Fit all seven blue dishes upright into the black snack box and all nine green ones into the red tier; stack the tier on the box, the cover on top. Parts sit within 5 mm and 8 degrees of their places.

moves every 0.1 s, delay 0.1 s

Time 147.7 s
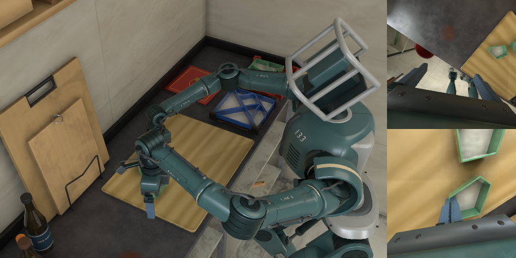C542 R462822564492600494420490441002e531749599 L472761463500600500511500599110e529717414

R505469505500502500500
R515468514500504500500
R527474524500505500500
R537484534500508500500
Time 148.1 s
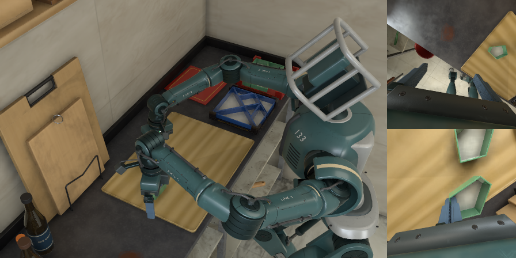C542 R465812566492600495418490443002e534744604 L472761463500600500511500599110e529717414

R543494538500509500500
R546499541500510499500e542492545
R546500541500510499500e544494540
R546500541500510499500e548498537
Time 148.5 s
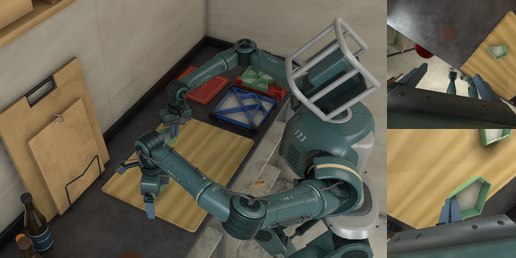C542 R485807584491600496411490455002e554738628 L472761463500600500511500599110e529718414

R546500541500510500500e549500532
R546500541500510500500
R546500541500510499500
R547500541500510499500
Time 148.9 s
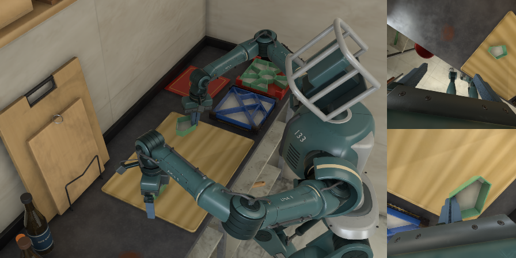C542 R505807602490599497405490469002e577739641 L472761463500600500511500599110e529718415

R546500541500509500500
R546500541500509500500
R546500541501510499500
R546500540501510499500
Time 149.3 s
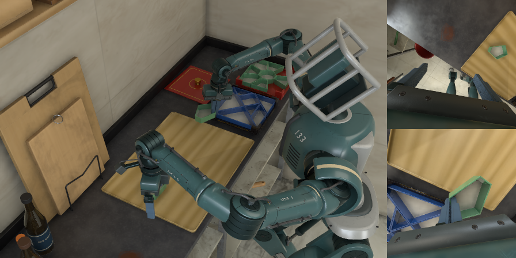C542 R522807617490599498402490481002e597742646 L472761463500600500511500599110e529718415

R546499541500510500500
R546499541500510500500
R547500541500510499500e550511486
R546500541501510499500e547513483
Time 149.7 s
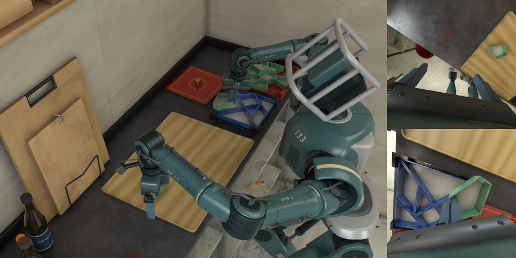C542 R542807635490599499401490496002e622746643 L472761463500600500511500599110e529718415

R546500540501509500500
R546500540500509500500
R546500540500510499500
R546499540501510499500e526504483
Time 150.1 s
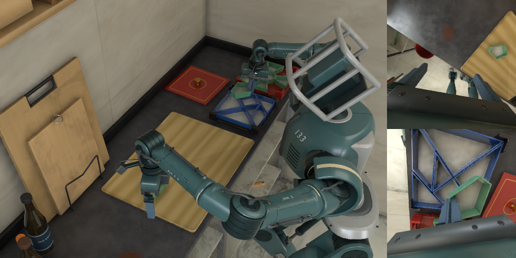C542 R562807652490600501401490510002e641751636 L472761463500600500511500599110e529717414

R546499541501510500500e522505484
R546499541500510500500e518504486
R546499540500510500500e512502490
R546499540501510500500e510502491
